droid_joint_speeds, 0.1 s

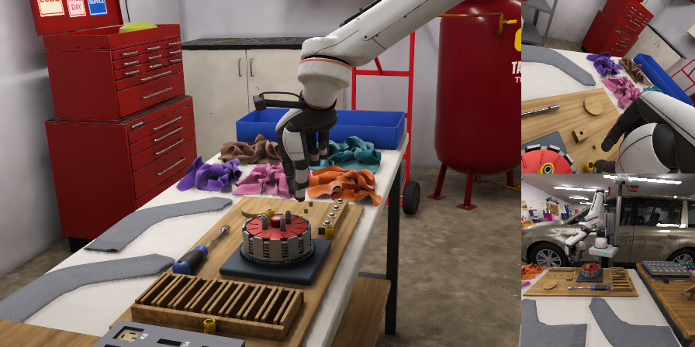R joints -14 14 109 -59 49 70, 650 47 125, -1 -2 -100, 78 -62 0, 5, tips 22 47 177, 23 85 178, 8 62 106, -14 57 94, -31 55 85. Torso joints 453. Base. Camera 11 933 506, 61 -74 -30, -78 -63 -4

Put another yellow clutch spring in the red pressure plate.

[0.33, 0.01, 0.37, 0.20, -1.11, -0.28, 0.96, 0.000, 0.000, 0.000, 0.000, 0.000, 0.000, 0.000, 0.000, 0.000, 0.000, 0.000, 0.000, 0.000, 0.000, 0.000, 0.001, 0.000, 0.000, 0.00]
